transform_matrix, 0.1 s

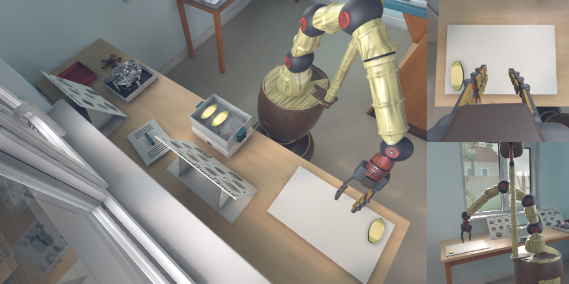R 378 558 849, 41 7 -91, 21 -98 1, 55. Base. Camera 851 485 1780, -25 -45 -86, -76 64 -11
matrix: 0.886 0.208 0.414 0.378 0.195 -0.978 0.074 0.558 0.420 0.015 -0.907 0.849; gripper: 0.055
base: 0.000 0.000 0.000

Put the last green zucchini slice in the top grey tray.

matrix: 0.886 0.214 0.412 0.365 0.196 -0.977 0.086 0.623 0.421 0.005 -0.907 0.831
